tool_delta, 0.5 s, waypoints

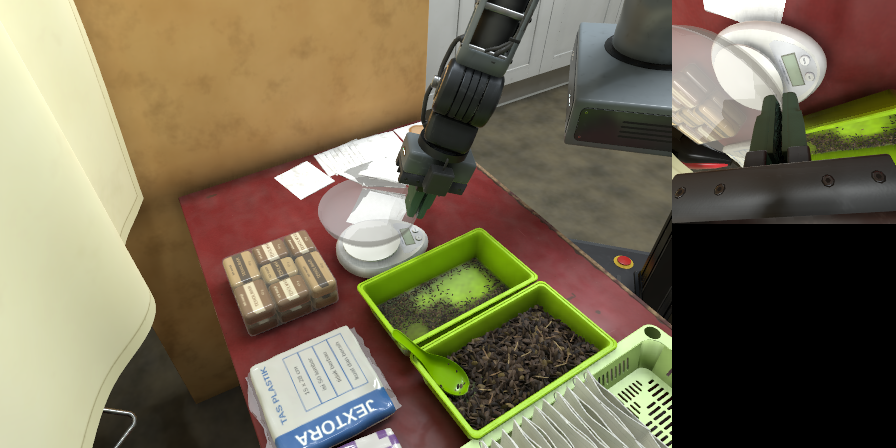R 80 487 565, -32 95 0, 95 32 -1, 3. Camera 1281, -6 67 74, 100 8 0

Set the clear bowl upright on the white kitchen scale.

R499510510499500499497
